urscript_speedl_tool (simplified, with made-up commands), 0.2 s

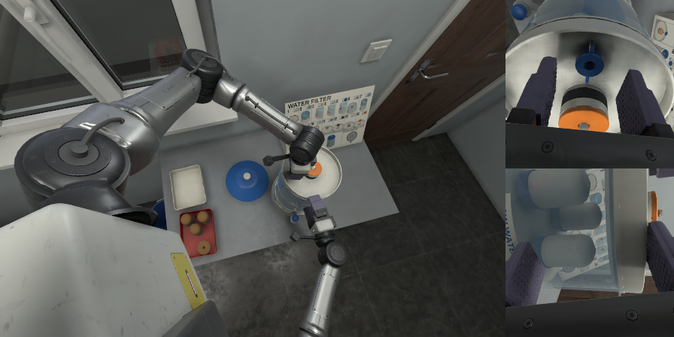R 208 763 158, -24 17 96, -4 -98 17, 94. L 145 693 271, 0 100 0, 4 0 100, 56. Base. Head 60 69. Camera 1820, 0 93 36, 100 0 0

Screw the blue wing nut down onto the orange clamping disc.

right: speedl(in_tool([0.000, 0.000, 0.000, 0.00, 0.00, 0.00]), a=5)
right: rq_move(0)
left: speedl(in_tool([-0.002, -0.003, 0.086, 0.00, 0.00, 0.83]), a=5)
left: rq_move(102)
set_base([0.000, 0.000, 0.00])
set_head([0.00, 0.00])
